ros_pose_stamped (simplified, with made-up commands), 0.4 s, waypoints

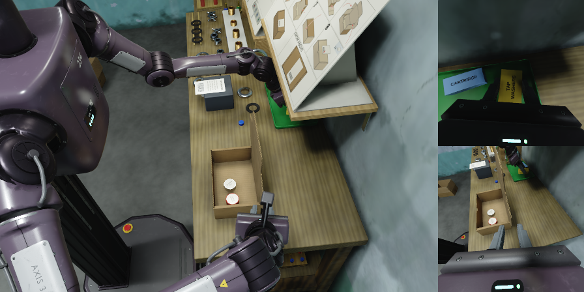R 498 -177 177, 15 76 -63, 98 -20 0, 27. L 709 297 40, 58 -15 -80, -26 -97 -1, 46. Base. Camera 416 -567 916, -1 64 -77, 99 -8 -8
right_pose: {position: {x: 0.4981, y: -0.1772, z: 0.1771}, orientation: {x: -0.700, y: -0.570, z: -0.332, w: 0.273}}
right_gripper: {position: 0.0268}
left_pose: {position: {x: 0.7090, y: 0.2965, z: 0.0396}, orientation: {x: 0.940, y: -0.126, z: 0.315, w: 0.039}}
left_gripper: {position: 0.0460}
base: {forward: 0.0000, left: 0.0000, turn_left: 0.000}

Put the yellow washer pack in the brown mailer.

right_pose: {position: {x: 0.4974, y: -0.1767, z: 0.1776}, orientation: {x: -0.700, y: -0.570, z: -0.333, w: 0.272}}
left_pose: {position: {x: 0.5994, y: 0.3038, z: 0.0800}, orientation: {x: 0.948, y: -0.100, z: 0.301, w: 0.032}}
left_gripper: {position: 0.0446}
base: {forward: 0.0000, left: -0.0001, turn_left: 0.000}
